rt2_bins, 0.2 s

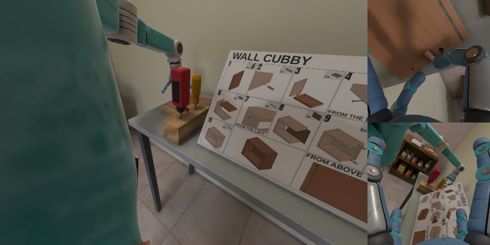R 342 -94 412, -40 91 -7, 90 37 -24, 126, tips 0 -73 123, 72 0 123, 0 72 123, -72 0 123. L 445 677 40, 7 -8 -99, -75 -66 0, 18, tips 0 16 111, 96 0 109, 0 -16 111, -96 0 109. Base. Head 60 33. Camera 122 77 294, 43 73 -54, 86 -51 0

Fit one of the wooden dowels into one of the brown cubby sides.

0 128 128 128 128 128 128 0 128 128 128 128 128 128 128 128 128 128 128 128 128 128 128 128 128 128 218 128 128 128 128 128 128 128 128 128 128 128 128 128 128 128 128 128
